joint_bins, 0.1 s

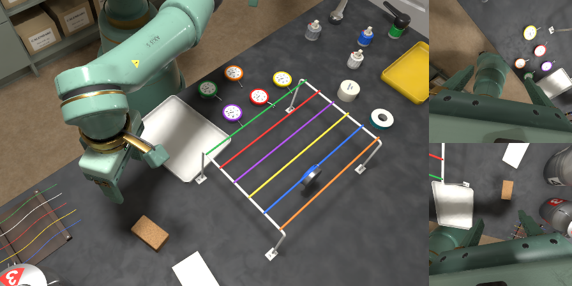R joints 49 0 95 112 91 126 34, 195 -552 993, 5 -2 -100, -11 -99 2, 75. L joints 72 8 -97 96 101 -101 122, 348 -26 1018, -1 1 -100, 1 -100 -1, 110. Torso joints 499. Camera 368 -803 1569, -6 51 -86, 98 18 4

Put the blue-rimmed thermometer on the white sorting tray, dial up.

130 119 122 129 133 123 149 174 128 128 128 128 128 128 128 255 128
